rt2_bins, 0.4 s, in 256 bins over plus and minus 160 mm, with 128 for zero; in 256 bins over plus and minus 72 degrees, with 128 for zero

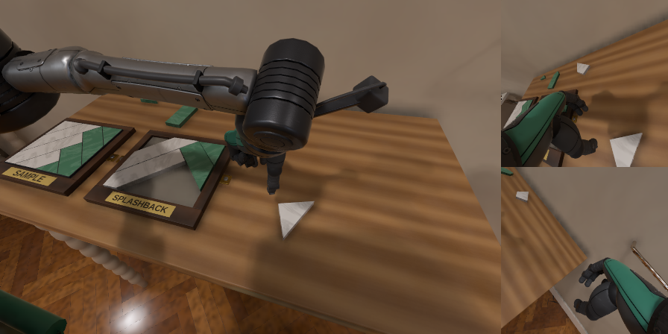R 499 -335 175, 0 0 -100, 94 35 0, 32, tips 15 24 124, 24 70 126, 6 71 126, -10 40 66, -22 39 60. L 422 91 69, -2 -1 -100, -84 -54 2, 55, tips 15 -12 124, 24 -82 125, 6 -81 126, -10 -40 66, -22 -39 59. Base. Head 17 35. Camera 180 26 351, 64 24 -73, 29 -96 -7

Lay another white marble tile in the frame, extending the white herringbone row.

0 128 128 128 128 128 128 170 128 128 128 128 128 128 128 128 128 128 128 128 128 128 128 107 93 117 130 126 171 113 128 126 128 128 128 128 128 129 128 128 128 128 128 128 128 128 128 128 128 128
